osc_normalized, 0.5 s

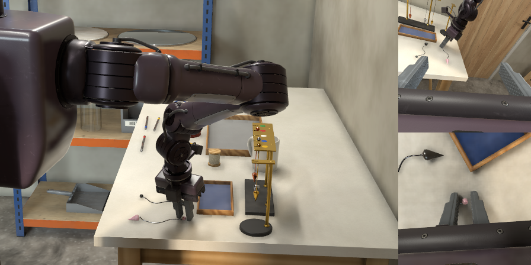R 482 -266 16, 29 -8 -95, -27 -96 0, 18. L 460 129 216, -13 -98 -17, -96 8 28, 110. Camera -949 -570 750, 93 18 -33, 20 -98 3

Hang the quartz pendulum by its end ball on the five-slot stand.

[0.000, 0.000, 0.000, -0.006, -0.002, 0.001, 0.88, 0.000, 0.000, 0.000, 0.000, 0.000, 0.000, -1.00]
